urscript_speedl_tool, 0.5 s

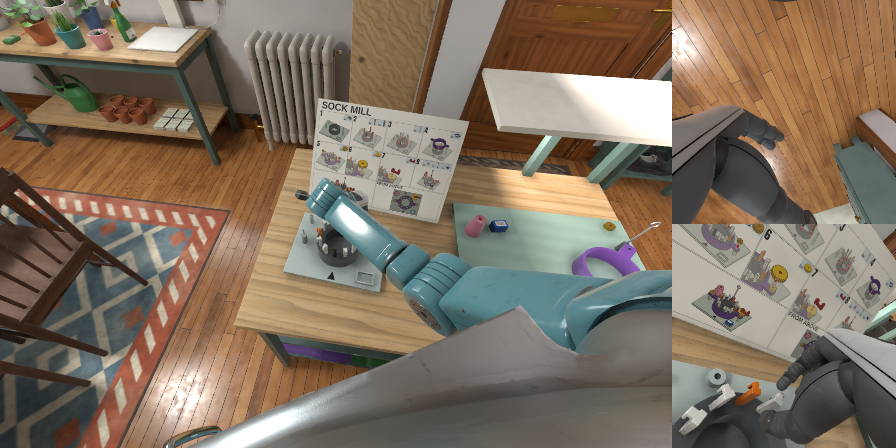R 45 633 472, 1 100 2, 68 -2 74, 15, tips 15 25 124, 15 69 125, 7 43 74. L -254 787 -476, 15 25 -96, 18 -96 -22, 96, tips 15 12 123, 21 -106 124, 4 -106 125. Base. Head -21 54. Camera 1505, 0 81 59, 100 0 0

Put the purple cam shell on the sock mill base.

speedl(in_tool([-0.017, 0.008, -0.064, 0.00, 0.00, 0.01]), a=5) # right
rq_move(179) # right
set_thumb([0.000, -0.018, 0.000]) # right
set_index([0.000, 0.018, 0.000]) # right
set_middle([0.000, 0.000, 0.000]) # right
speedl(in_tool([0.000, 0.000, 0.000, 0.00, 0.00, 0.00]), a=5) # left
rq_move(0) # left
set_thumb([0.000, 0.000, 0.000]) # left
set_index([0.000, 0.000, 0.000]) # left
set_middle([0.000, 0.000, 0.000]) # left
set_base([0.000, 0.000, 0.000])
set_head([0.00, 0.00])
